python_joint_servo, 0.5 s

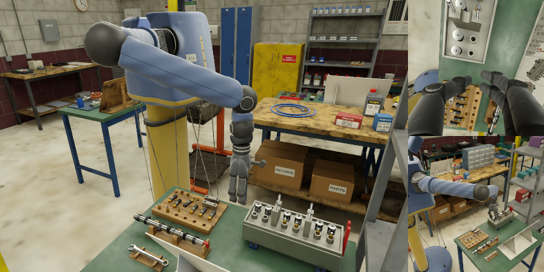R joints 102 55 -123 106 -66 -2 -150, 713 -423 177, 3 -2 -100, 32 -95 3, 16, tips 0 -20 177, 15 18 178, -15 18 178. Torso joints 888. Camera 1124 -1099 763, -59 70 -41, 77 64 -2
arm.servo_j([1.773, 0.962, -2.139, 1.843, -1.153, -0.037, -2.614])
arm.gripper.move(0.016)
arm.move_thumb(0.000, -0.020, 0.177)
arm.move_index(0.015, 0.018, 0.178)
arm.move_middle(-0.015, 0.018, 0.178)
torso.move(0.888)

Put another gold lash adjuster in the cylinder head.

arm.servo_j([1.759, 1.165, -2.181, 2.044, -1.145, -0.150, -2.617])
arm.move_thumb(0.000, -0.020, 0.176)
arm.move_middle(-0.015, 0.017, 0.178)
torso.move(0.887)
